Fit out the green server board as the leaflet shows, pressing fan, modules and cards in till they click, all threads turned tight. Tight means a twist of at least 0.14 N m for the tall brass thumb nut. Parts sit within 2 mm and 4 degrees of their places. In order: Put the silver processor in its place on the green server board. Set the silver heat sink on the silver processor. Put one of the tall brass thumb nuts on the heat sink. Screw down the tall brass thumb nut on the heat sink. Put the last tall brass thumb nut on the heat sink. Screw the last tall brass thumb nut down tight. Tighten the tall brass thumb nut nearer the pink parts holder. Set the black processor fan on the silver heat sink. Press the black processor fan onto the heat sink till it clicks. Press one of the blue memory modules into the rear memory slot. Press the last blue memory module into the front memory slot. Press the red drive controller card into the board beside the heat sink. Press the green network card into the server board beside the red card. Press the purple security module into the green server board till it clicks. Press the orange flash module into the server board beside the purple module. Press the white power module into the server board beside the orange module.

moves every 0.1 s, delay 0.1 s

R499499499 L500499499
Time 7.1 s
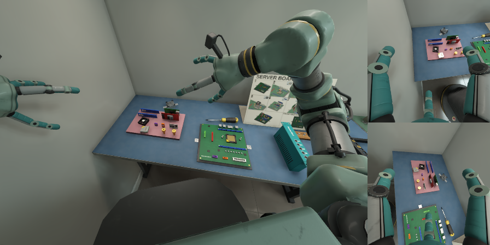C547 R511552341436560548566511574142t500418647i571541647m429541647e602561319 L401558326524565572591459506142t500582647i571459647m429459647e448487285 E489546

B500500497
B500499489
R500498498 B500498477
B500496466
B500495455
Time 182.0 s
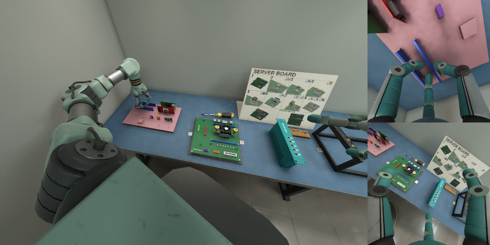C549 R591552294494560580599511499142t500418647i571541647m429541647e635561211 L433631404500600499478499403024t500520647i517490647m483490647e407571338 E538548

L500509498
hold
L500501499
hold
hold
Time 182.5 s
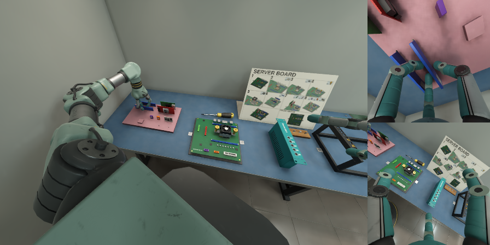C549 R591552294494560580599511499142t500418647i571541647m429541647e635561211 L433635404500600499478499403024t500520647i517490647m483490647e407573338 E538548

hold
Lt500496500i497502500m504502500
Lt500495500i496503500
Lt500495500m505503500
Lt500495500i496503500m505503500
Lt500495500i496502500m505503500
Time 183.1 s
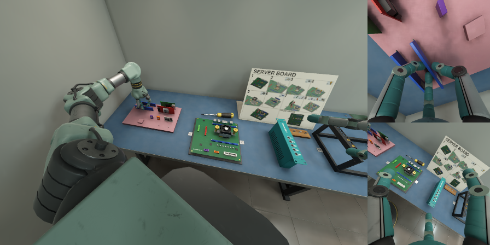C549 R591552294494560580599511499142t500418647i571541647m429541647e635561211 L433635404500600499478499403015t500515647i513493647m487492647e407573338 E538548

Lt500495500i495502500m505503500
Lt500500499i495503500m501501500
Lt500501499i495504499
L500499498i494504499
Lt500498499i498502498m503502498
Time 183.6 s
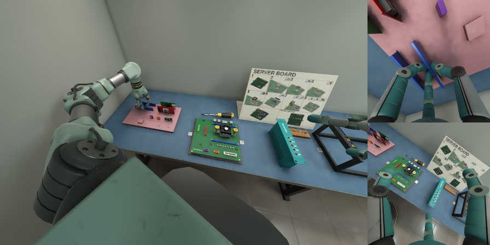C549 R591552294494560580599511499142t500418647i571541647m429541647e635561211 L433635404500600499478499403009t500515647i509495647m489494647e407573338 E538548

Lt500483492i481511487m520512487
Lt500470481i468519468m534520469
Lt500463472i461524454m539523455
Lt500465472m538523456
Lt500466473i463524456
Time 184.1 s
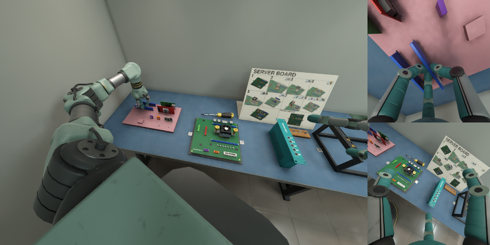C549 R591552294494560580599511499142t500418647i571541647m429541647e635561211 L433635403500600499478499403000t500510645i504495645m495495645e407573338 E538548

hold
Lt500467474
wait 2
L500491498
L500484498
L500476498
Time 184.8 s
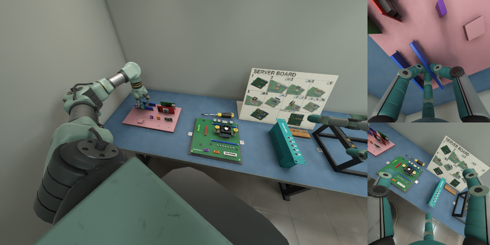C549 R591552294494560580599511499142t500418647i571541647m429541647e635561211 L433634403500600499478499403000t500510645i504495645m495495645e407573338 E538548

L500473499
L501469499502500500500
L505466497503500500500
L518460493507500501500
L533458488511500501500
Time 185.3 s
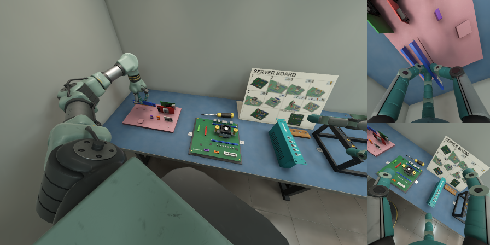C549 R591552294494560580599511499142t500418647i571541647m429541647e635561211 L434622403500600501478501403000t500510645i504495645m495495645e405569338 E538548

L551467482515500501500
L564480478518499500500
L572492475519500498500
L575497475519500496500
L575498475517501493500
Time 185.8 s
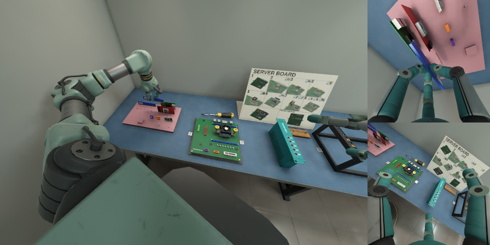C549 R591552294494560580599511499142t500418647i571541647m429541647e635561211 L454613398499598522478521405000t500510645i504495645m495495645e403566337 E538548

L575498475515501492500e529526514
L575498475512501491500
L575498476508501491500
L575498477503501491500
L575498478499502491500
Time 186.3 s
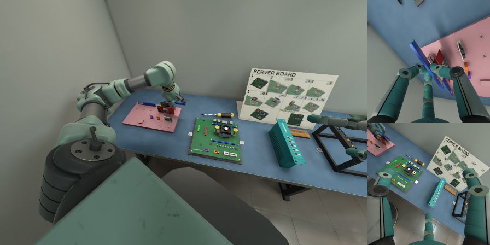C549 R591552294494560580599511499142t500418647i571541647m429541647e635561211 L488612388510590542481543412000t500510645i504495645m495495645e415575343 E538548

L575498478494502493500
L574497478491502495500
L575497478487501498500e576505517
L575497478485501501500e582499514
L576497478483501504500e588490511
